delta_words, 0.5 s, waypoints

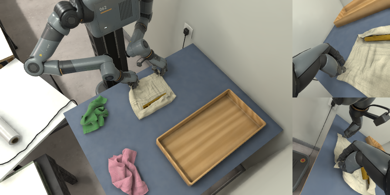R -103 1095 726, 3 100 2, 95 -4 32, 0, tips 15 43 121, 24 54 124, 6 56 124, -13 50 121. L 64 1095 803, 3 100 -1, -99 3 16, 8, tips 16 -35 123, 25 -59 125, 6 -59 125, -14 -58 120. Base. Camera 1938, -1 87 50, 100 1 0

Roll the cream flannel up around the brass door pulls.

R right 0t507530484i498480490m500489495r500500500 L left 9 down 4 away 9 ccw 12 tipright 1 open 18t500510500i501491499m500490499r499490500 B500500500
